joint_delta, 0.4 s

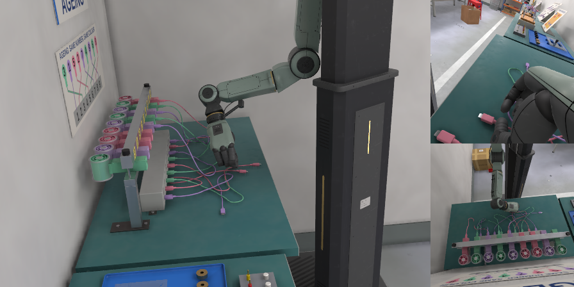R joints -54 -2 81 37 -93 -87, 136 288 28, -16 -22 -96, -81 58 0, 4, tips 22 39 128, 24 71 130, 8 53 88, -13 48 79. Torso joints 841. Base. Camera -1086 1090 713, 80 -47 -38, -53 -84 -7

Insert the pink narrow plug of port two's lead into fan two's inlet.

R501502492500504496499t500500501i500502501m500500502r500500501 B500500500
